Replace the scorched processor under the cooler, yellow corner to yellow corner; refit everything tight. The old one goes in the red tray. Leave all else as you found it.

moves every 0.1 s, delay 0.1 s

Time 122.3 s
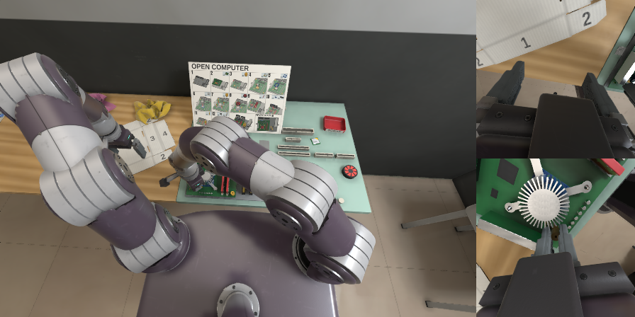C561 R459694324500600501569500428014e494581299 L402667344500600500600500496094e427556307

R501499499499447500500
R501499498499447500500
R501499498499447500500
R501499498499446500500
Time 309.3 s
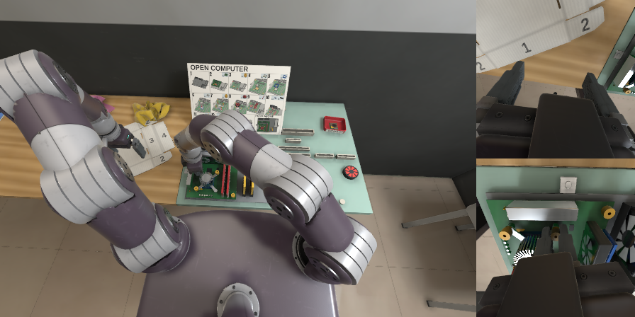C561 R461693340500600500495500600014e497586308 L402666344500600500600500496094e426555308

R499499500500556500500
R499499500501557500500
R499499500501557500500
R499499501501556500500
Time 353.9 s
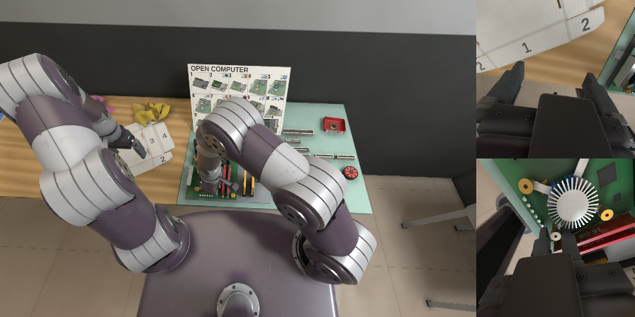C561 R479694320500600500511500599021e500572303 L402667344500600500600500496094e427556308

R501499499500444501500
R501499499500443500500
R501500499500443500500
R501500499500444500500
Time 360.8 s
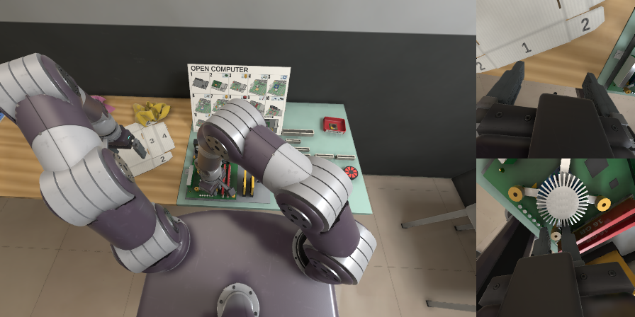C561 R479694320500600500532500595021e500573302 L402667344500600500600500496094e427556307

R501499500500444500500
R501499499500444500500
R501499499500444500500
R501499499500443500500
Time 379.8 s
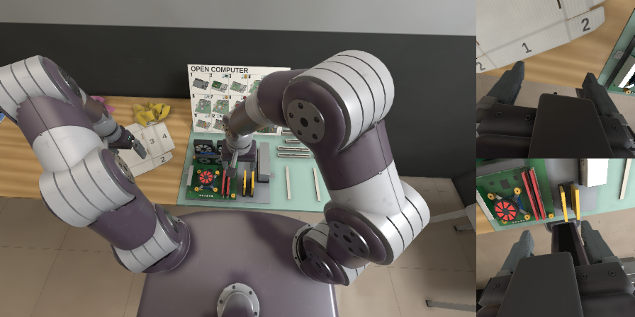C561 R502654326500600500600500496076e528543290 L402668344500600500600500496094e426557307

hold
hold
hold
hold
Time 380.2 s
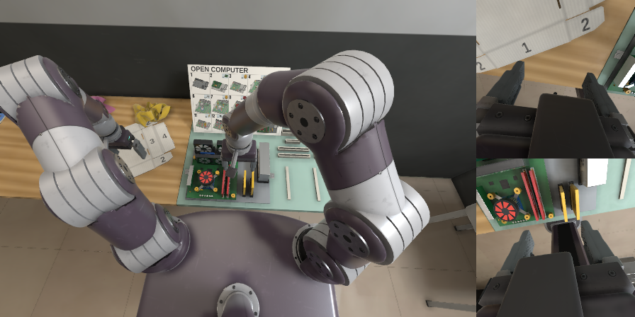C561 R502654326500600500600500496076e528543290 L402668344500600500600500496094e426557307

hold
hold
hold
hold
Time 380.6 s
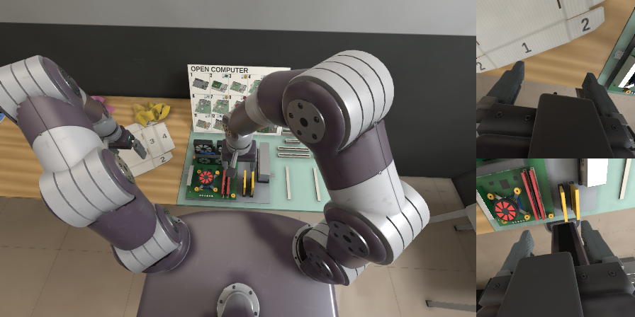C561 R502654326500600500600500496076e528543290 L402668344500600500600500496094e426557307

done
